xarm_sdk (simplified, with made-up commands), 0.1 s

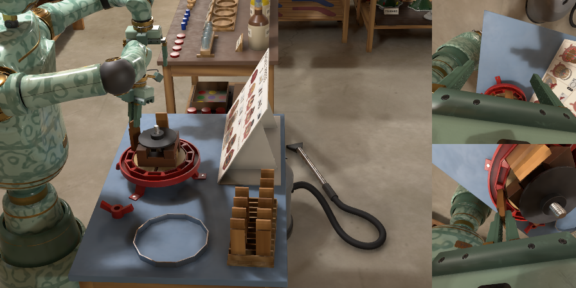R 372 3 968, -13 -17 -98, 80 -60 0, 8. L 406 243 1056, 0 0 -100, 99 -11 0, 110. Base. Camera 602 -1648 1915, 1 85 -53, 100 -4 -4
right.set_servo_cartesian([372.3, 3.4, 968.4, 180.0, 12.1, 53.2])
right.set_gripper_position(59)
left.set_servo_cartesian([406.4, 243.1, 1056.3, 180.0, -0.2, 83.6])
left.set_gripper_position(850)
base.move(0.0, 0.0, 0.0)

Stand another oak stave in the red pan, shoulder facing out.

right.set_servo_cartesian([372.8, 3.3, 968.0, 180.0, 12.1, 53.2])
right.set_gripper_position(183)
left.set_servo_cartesian([406.8, 243.1, 1056.0, 180.0, -0.1, 83.6])
